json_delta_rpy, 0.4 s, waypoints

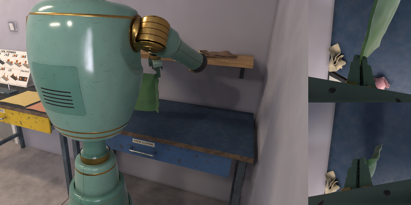R 524 -89 1050, 42 1 -91, -80 -48 -37, 3. L 522 117 1051, 42 1 -91, -91 0 -42, 3. Base. Camera -708 -538 1390, 87 33 -36, 36 -93 2

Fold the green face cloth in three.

{"right": {"position": {"x": 0.0, "y": 0.0, "z": 0.1}, "rotation": {"roll": 0.1, "pitch": 0.0, "yaw": -0.1}, "grip": 0.00}, "left": {"position": {"x": 0.0, "y": 0.0, "z": 0.1}, "rotation": {"roll": 0.0, "pitch": -0.1, "yaw": 0.0}, "grip": 0.00}, "base": {"forward": -0.2, "left": -0.3, "turn_left": 0.0}}
